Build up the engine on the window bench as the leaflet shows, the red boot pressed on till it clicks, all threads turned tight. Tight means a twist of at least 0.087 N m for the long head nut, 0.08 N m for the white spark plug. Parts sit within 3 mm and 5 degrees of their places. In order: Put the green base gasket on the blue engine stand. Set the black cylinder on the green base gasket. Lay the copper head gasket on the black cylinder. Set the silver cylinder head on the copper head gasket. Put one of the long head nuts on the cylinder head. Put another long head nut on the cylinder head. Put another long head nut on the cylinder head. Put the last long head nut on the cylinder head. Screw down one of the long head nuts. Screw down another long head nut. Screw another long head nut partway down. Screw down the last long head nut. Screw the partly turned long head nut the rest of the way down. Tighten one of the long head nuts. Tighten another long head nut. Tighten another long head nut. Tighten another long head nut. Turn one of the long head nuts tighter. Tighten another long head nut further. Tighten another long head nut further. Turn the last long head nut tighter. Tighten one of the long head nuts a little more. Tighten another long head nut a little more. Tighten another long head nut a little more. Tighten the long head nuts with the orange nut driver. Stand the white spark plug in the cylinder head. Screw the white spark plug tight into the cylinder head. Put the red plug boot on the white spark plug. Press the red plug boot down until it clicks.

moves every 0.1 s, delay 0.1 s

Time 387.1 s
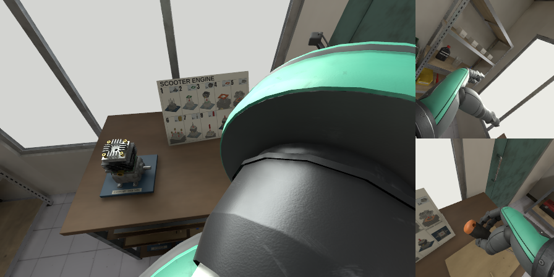C547 R574586379461590522569513571025t518524625i529564625m505564625r490543556l478542551e582585277 L361531212493510599599515505096t515512623i521394624m504394625r487393622l472396602e441598162 E446548

R466481500507483505500e497503503 L499505506500502499500
R465482500507483506500e497503504 L499510514499504498500
R465483500505484508500t505550473i490473488m500478489 L499516522498506497500
R463484499502485509500 L498521527498507496500
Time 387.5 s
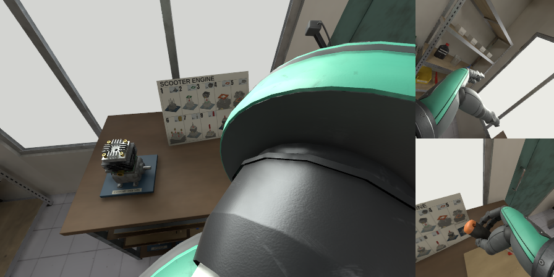C547 R558578379449584520548508587025t518524625i529564625m505564625r490543556l478542551e580587279 L361533215496511599599513502096t515512623i521394624m504394625r487393622l472396602e441598163 E446548

R462485498501485510500 L498523531498507495500
R462486497500484511500 L498524532498508495500
R462487496500485512500 L498525532498509495500
R460488496500485511500 L498525532498508495500
